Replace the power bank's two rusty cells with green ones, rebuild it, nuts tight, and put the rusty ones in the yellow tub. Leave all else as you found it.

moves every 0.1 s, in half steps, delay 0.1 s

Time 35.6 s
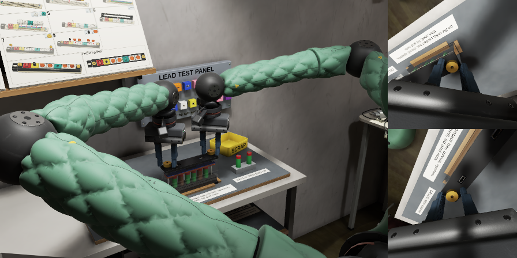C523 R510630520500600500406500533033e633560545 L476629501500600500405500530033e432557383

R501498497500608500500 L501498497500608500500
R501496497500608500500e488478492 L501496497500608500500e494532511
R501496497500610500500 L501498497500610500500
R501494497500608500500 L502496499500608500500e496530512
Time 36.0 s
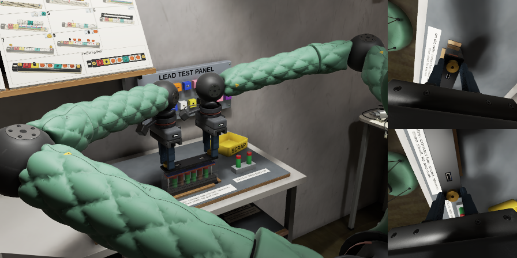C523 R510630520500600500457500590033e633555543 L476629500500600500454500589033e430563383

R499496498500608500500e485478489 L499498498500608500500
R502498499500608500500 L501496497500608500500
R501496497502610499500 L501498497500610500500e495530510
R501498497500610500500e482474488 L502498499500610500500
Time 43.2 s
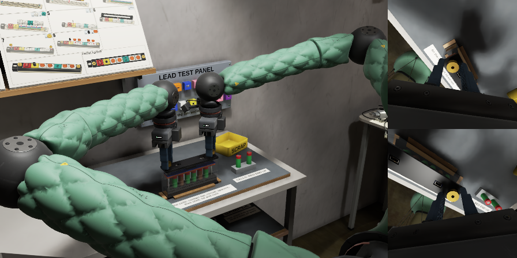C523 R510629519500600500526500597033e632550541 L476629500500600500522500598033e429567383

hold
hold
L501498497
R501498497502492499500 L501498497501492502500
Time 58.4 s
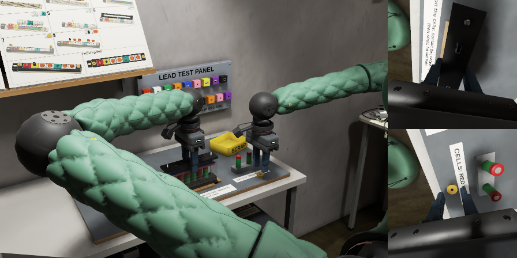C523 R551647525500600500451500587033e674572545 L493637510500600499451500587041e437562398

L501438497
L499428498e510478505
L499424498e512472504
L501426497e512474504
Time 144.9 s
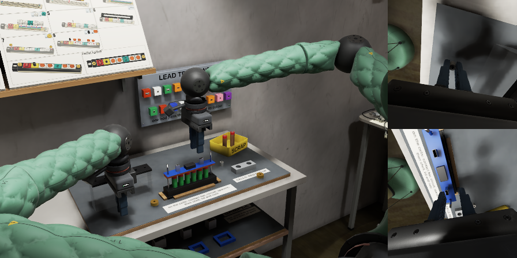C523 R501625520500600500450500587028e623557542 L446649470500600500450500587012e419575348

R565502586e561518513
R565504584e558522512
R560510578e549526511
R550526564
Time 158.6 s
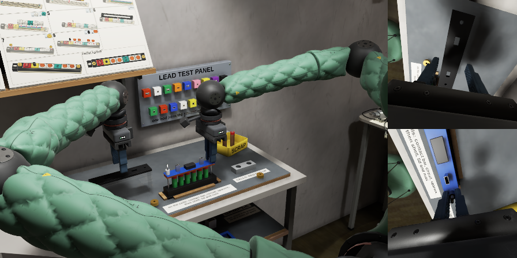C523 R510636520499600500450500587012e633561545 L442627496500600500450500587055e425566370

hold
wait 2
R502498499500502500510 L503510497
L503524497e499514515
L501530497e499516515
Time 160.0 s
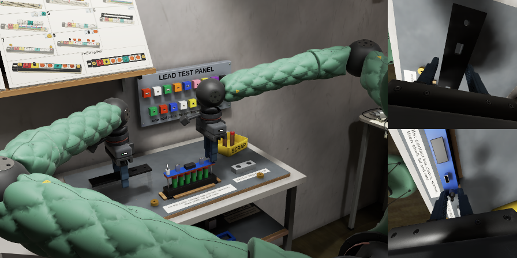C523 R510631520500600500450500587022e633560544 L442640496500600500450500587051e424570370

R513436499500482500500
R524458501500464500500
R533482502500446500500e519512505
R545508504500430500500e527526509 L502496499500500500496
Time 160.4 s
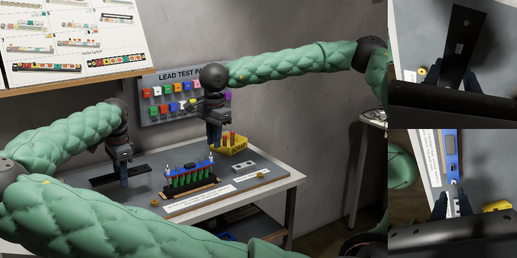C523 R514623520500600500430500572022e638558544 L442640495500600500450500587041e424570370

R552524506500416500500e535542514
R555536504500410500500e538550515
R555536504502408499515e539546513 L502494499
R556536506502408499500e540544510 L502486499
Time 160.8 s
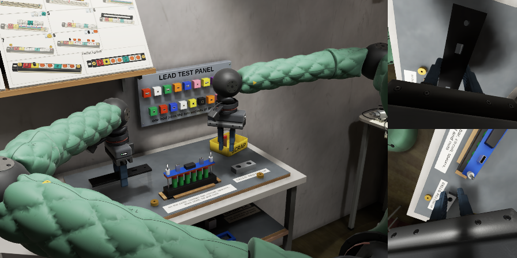C523 R524628521500600500403500524022e646564546 L442640495500600500451500587041e424570370

R555536504500408500500e540544508 L502478499
R555538504500408500500e543542507 L502472499
R555538504500408500500e543542505 L501470497
R556538506500408500500e542542503 L501478497
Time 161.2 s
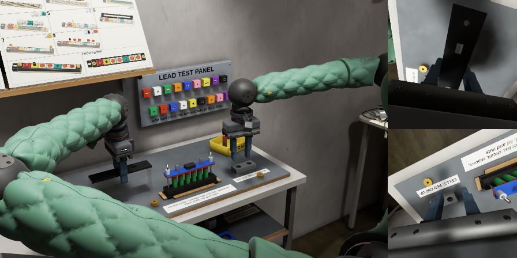C523 R535637523500600500410500457037e658572548 L442636496500600500450500587041e424569370

R553534505499412498500e539538502
R552536506502412499500e540534499
R546530504502420499500
R539524502500434500500
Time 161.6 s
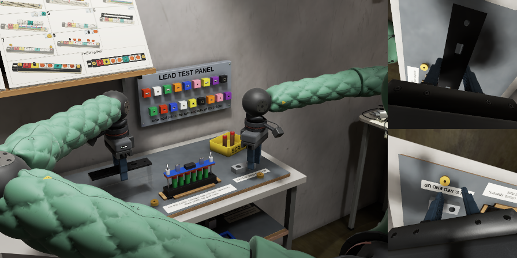C523 R546645525500600500453500412037e669579548 L442635496500600500450500587041e425568370

R526516501500454500500
R513506499500476500500
hold
hold
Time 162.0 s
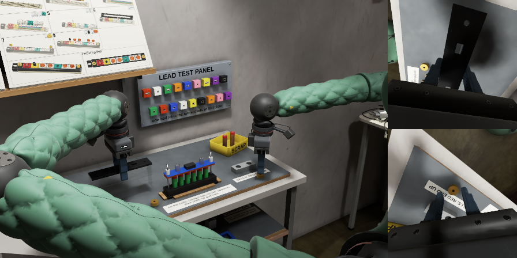C523 R551648525500600500481500402037e675583547 L442634496500600500450500587041e425568370

hold
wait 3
R499496496 L499496496
hold
hold
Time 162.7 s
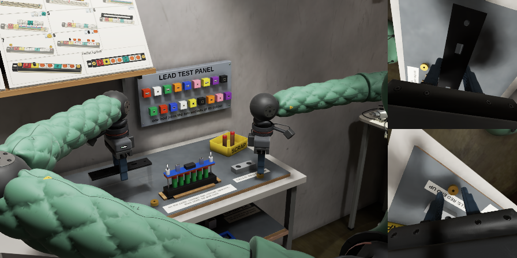C523 R551648525500600500480500402037e675583547 L442635496500600500450500587041e425568370

L500494496
hold
L504486499
L509470501
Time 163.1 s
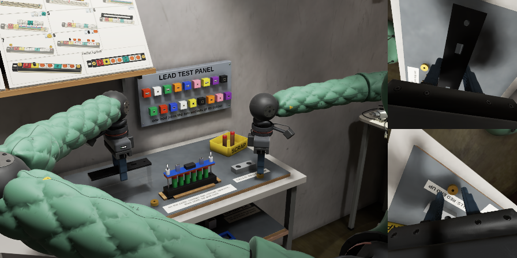C523 R551648525500600500480500402037e675583547 L442634495500600500450500587041e424568370

L523456508
L541456518
L560458528e520482552
L573460534e525478559
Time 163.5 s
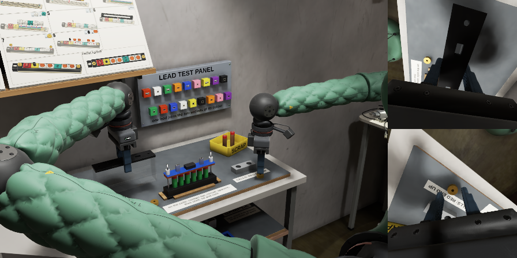C523 R551648525500600500480500402037e675583547 L447628498500600500450500587041e426565373

L581458537e529478564
L578460536e529482564
L581458537e531482565
L580460536e533482564
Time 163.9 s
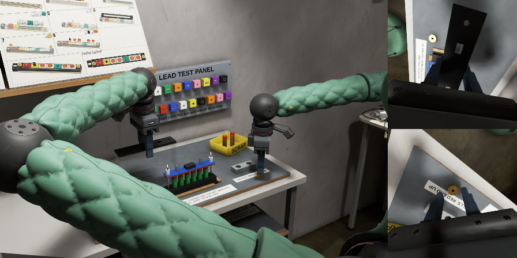C523 R551648525500600500480500402037e675583547 L463620506500600500450500587041e431559383

L578460534e535484564
L571460535e535486562
L559468526500498500500e529492553
L543476518e522498541
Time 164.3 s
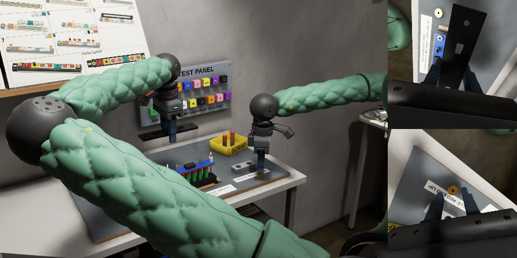C523 R551648525500600500480500402037e675583547 L480612514500600500450500587041e438553394

L527484509e516502530
L510490503
hold
hold
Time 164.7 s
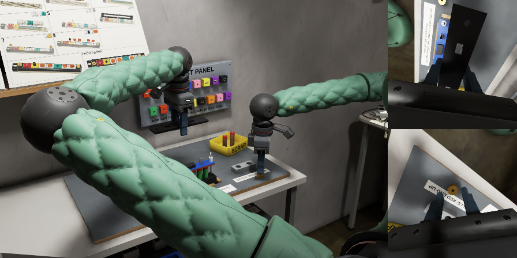C523 R551648525500600500480500402037e675583547 L486609517500600500450500586041e441552398

hold
L513496484
L526496468
L531496463
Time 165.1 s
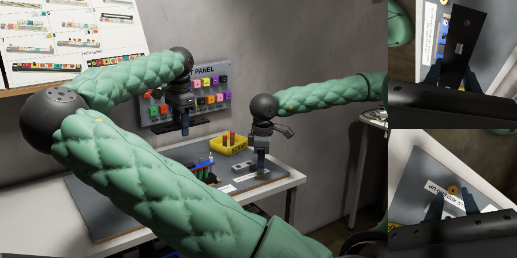C523 R551648525500600500480500402037e675583547 L488609516500600500450500586041e441551398

L529500465e499500496
L519514478
L508532488
R499498498 L502548495
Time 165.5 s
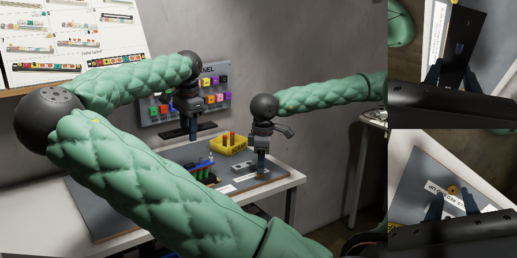C523 R551648525500600500480500402037e675583547 L493612510500600500450500586041e440551395

L499554498e492534514
L499556496e495532515
L500552496e495532515
L500546496e496532517
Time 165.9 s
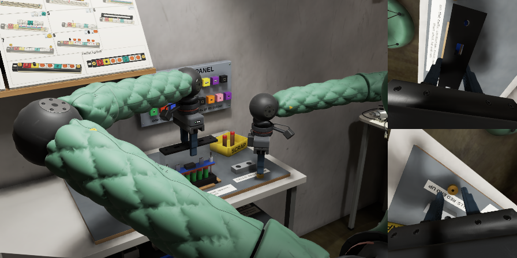C523 R551648525500600500480500402037e675583547 L493625510500600500450500586041e438556396

L501536497e498528516
L501520497e499522513
Le502510510
L499494498
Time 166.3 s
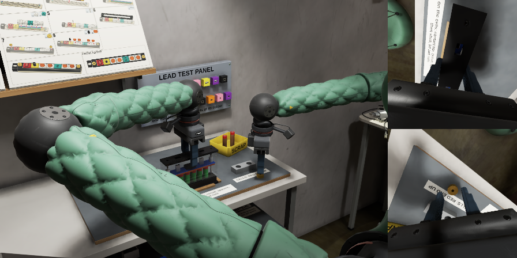C523 R551648525500600500480500402037e675583547 L493632510500600500450500586041e437560397

hold
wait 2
L499496496
hold
hold
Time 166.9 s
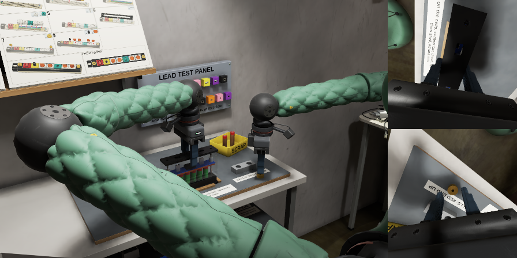C523 R551648525500600500480500402037e675583547 L493632510500600500450500586041e437560397

hold
L499498498
L499502498
L499506498
L501508497
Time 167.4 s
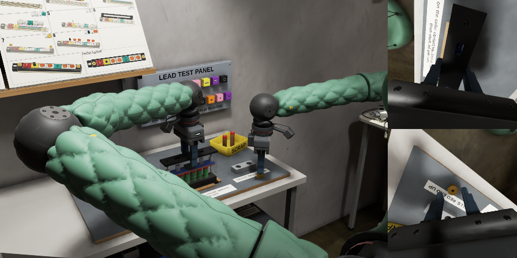C523 R551648525500600500480500402037e675583547 L493633510500600500450500586041e437560397

L500508496
L500506496
L499506498
L499506498
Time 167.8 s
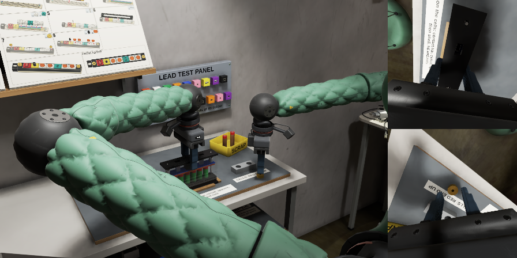C523 R551648525500600500480500402037e675583547 L493635510500600500450500586041e437561398

L499508498
L501508497
L501504497
hold
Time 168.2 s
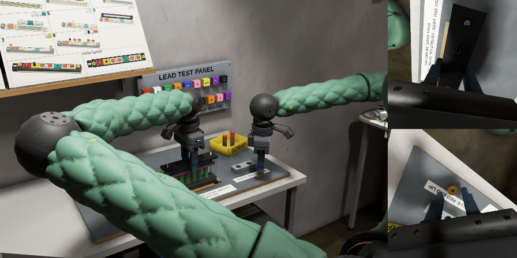C523 R551648525500600500480500402037e675583547 L493638510500600500450500586041e437563398

hold
R499512496 L499498496500502500510
R499526496 L499498496500502500509
R499530496
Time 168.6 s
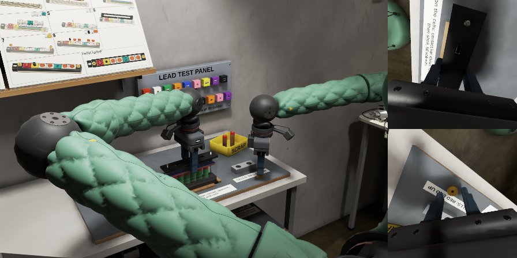C523 R551650525500600500480500402037e675584547 L493638510500600500450500587041e437563398

R499522498e491508504
R501512497
R501502497502500499482
R499496496
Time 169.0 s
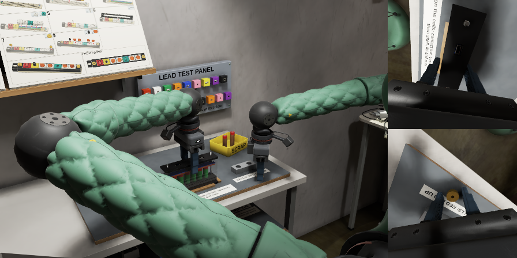C523 R551655525500600500480500402037e674585547 L493638510500600500450500587050e437563398

R499496496500500500500
R499496498
R499494498 L501494497
R499486498500500500495 L501474497
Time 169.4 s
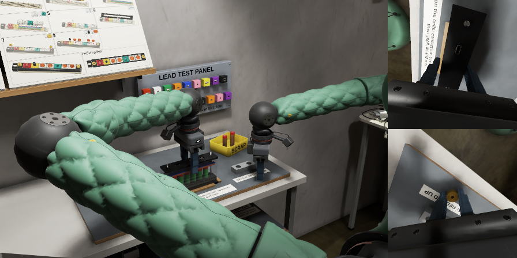C523 R551655525500600500480500402023e674585547 L493638510500600500450500587050e437563398

R501478497 L499452498500498500500e508484503
R501474497 L496436495502488499500e507474497
R500474496 L494434490500474500500e506472493
R499482496 L485446482500452500500e504474488
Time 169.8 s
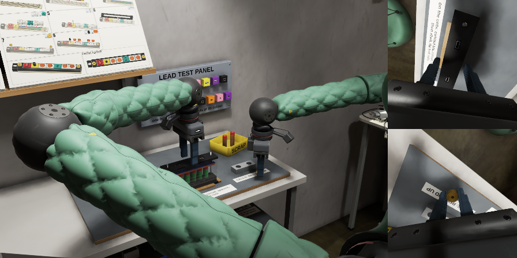C523 R551651525500600500480500402023e674584547 L492628510500600500445500584050e437559396

L477464479500432500500e502476482
L472482477500418500500e498482479
L470490473500410500500e498482477
R501496497 L472496472500408500500e498484479
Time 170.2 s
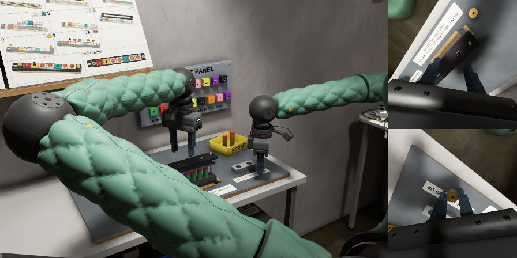C523 R551650525500600500480500402023e674583547 L487622505500600500407500537050e437550389

L472498472500410500500e497488482
L472500472500408500500e498484479
L472502472500408500488e499484481
L470502473500408500500e502484482
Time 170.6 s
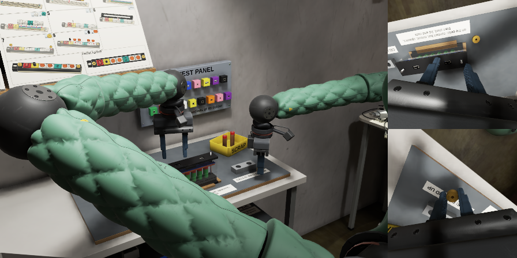C523 R551650525500600500480500402023e674583547 L482622500500600500402500479050e437546384

L470502473500410500500e502484482
L470500473500410500500e502484482
L472502472500408500500e502482484
L472504472500408500500e503484486
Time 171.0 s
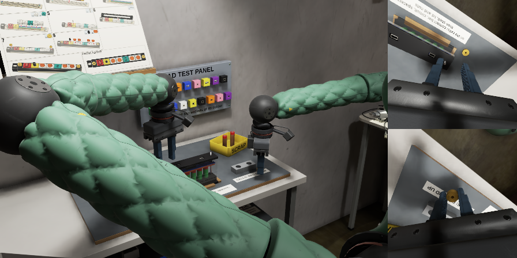C523 R551650525500600500480500402023e674583547 L475623495500600500437500423038e437541377

L471508475500410500500e504486488
L471514475500412500500e505488490
L473522474501416502500e503490492
L479536478501430502500e499502503
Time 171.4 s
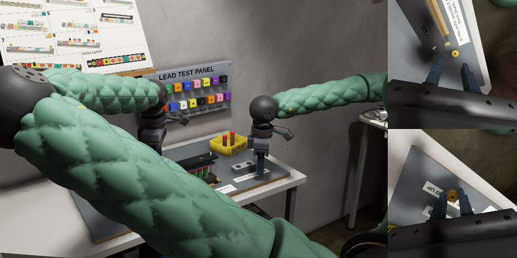C523 R551650525500600500480500402023e674583547 L469626490500600500497500400038e438536372

L485552484500450500500e484532508
L492572490500474500500e470564518
L496582495e473564525
L499570498502498499500e485546527
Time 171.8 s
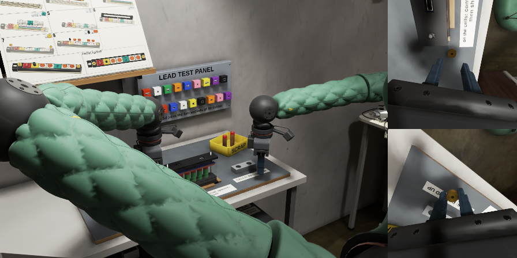C523 R551650525500600500480500402023e674583547 L466639487500600500528500404038e436540371

L501544497
L503522497
hold
hold
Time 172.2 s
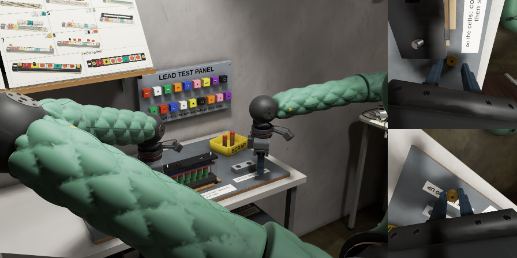C523 R551650525500600500480500402023e675583547 L467648487500600500528500404038e433546374

hold
L497512499
L497524499
L499528498
L499524498
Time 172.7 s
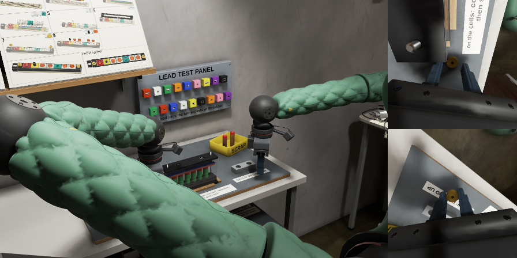C523 R551650525500600500480500402023e674583547 L466652488500600500528500404038e433549375

L501514497
hold
hold
L499496496500500500482
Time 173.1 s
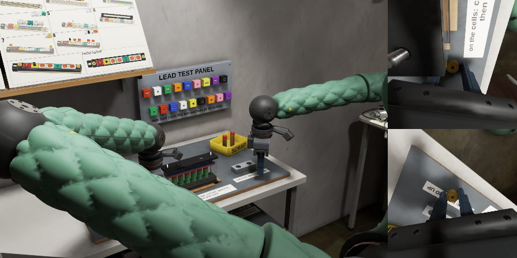C523 R551650525500600500480500402023e674583547 L466655488500600500528500404038e433550375

hold
hold
hold
L501496497
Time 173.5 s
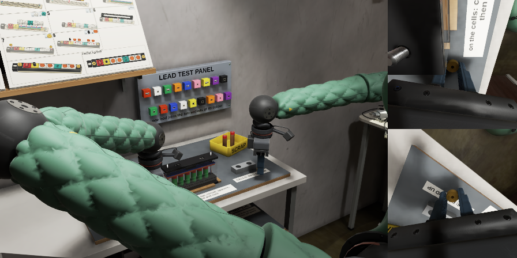C523 R551650525500600500480500402023e674583547 L466655487500600500528500404023e432550375

L501488497
L499480498500500500495e505494509
L499474498e505494509
L501472497
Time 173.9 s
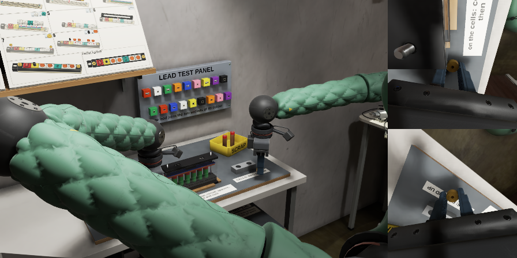C523 R551650525500600500480500402023e674583547 L466652488500600500528500404023e433548375

L501482497
hold
L499498498
hold
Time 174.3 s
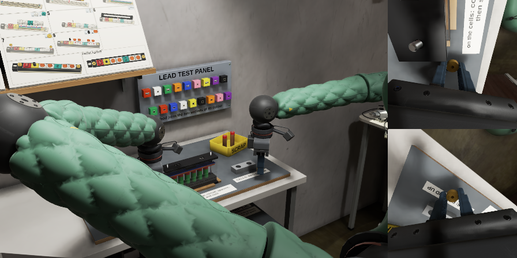C523 R551650525500600500480500402023e674583547 L466650488500600500528500404023e433547374

R499494498 L501494497
R492476497 L501476497
R481458495500498500500 L499454498
R456444491500494500500 L502428499500502500500e510478498
R434440489500490500500 L507414506500506500500
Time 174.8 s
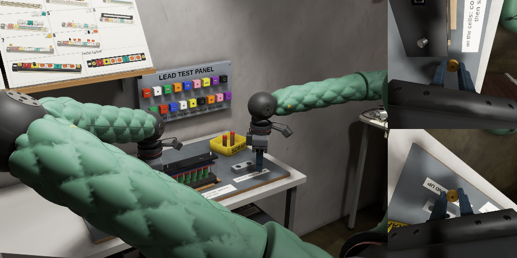C523 R549646524500600500481500402023e673582547 L466645488500600500528500404023e434545373

R420438488502488499500e409464507 L517410521500512500500
R414436488502488499500 L526416533500520500500
R414436488500488500500 L535424540500526500500
R416436487501486502500 L538434543500526500500e524488551
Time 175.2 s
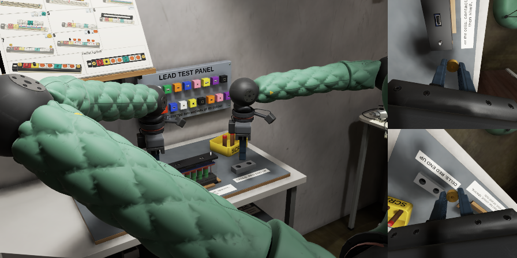C523 R533633522501600500488500401023e656574548 L470628492500600500520500402023e437539374

R420438486501488502500 L530452533500520500500e522492545
R424440486501488502500 L522464524500514500500
R440454489500492500500 L510482509
R458466492500494500500 L501492502502502499500
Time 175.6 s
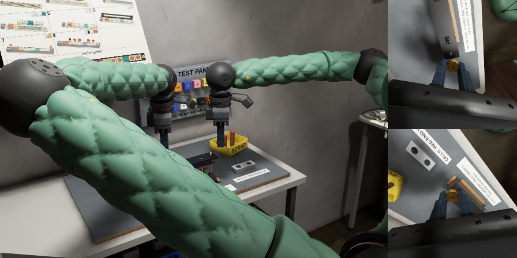C523 R516621520500600500498500400023e639568547 L476617500500600500504500400023e442535380

R479480495
Re485500499
hold
hold
